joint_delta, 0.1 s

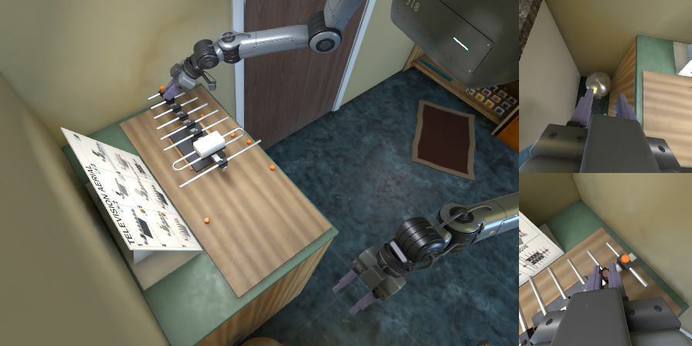R joints 2 14 21 76 -15 -37 14, 547 -512 144, 66 -21 -72, -30 -95 0, 15. L joints -34 18 -2 123 4 -51 23, 371 317 207, 63 11 -77, 17 -99 0, 44. Torso joints 653. Base. Camera 642 371 967, -25 -48 -84, -91 42 4

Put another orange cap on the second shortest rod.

R502500497487505510496485 L500500500500499500500500 B500500500
